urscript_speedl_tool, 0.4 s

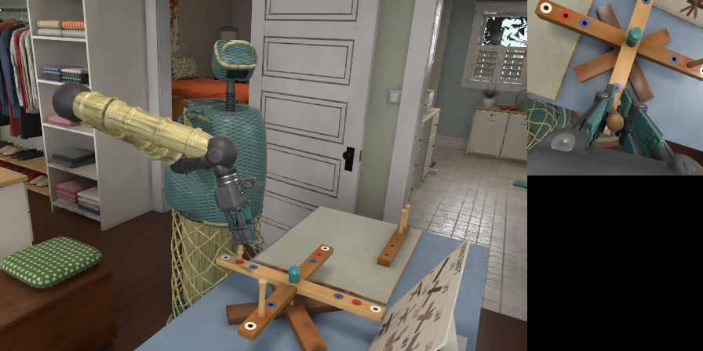R -26 497 996, 31 94 -16, -45 0 -89, 13. Base. Camera 669, 1 31 95, 100 -5 0

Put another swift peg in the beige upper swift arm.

speedl(in_tool([0.000, 0.001, 0.003, 0.00, 0.00, 0.00]), a=5)
rq_move(254)
set_base([0.000, 0.000, 0.000])
